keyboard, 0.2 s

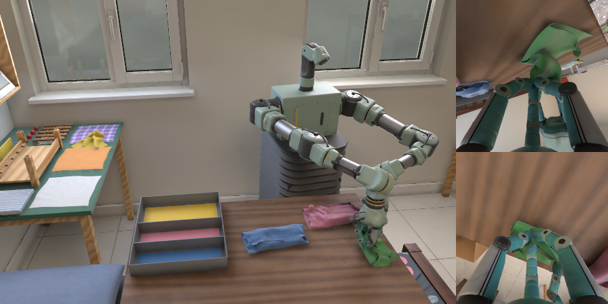R 466 907 1025, -3 99 -13, 4 13 99, 3, tips 0 -7 147, 8 6 147, -10 5 145. L 485 907 1107, -45 58 -68, 88 16 -45, 3, tips 0 13 147, 7 -4 147, -8 -1 147. Base. Camera 973, -1 47 88, 100 2 0

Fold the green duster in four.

R> a1 r1 z24 L> a1 r1 x3
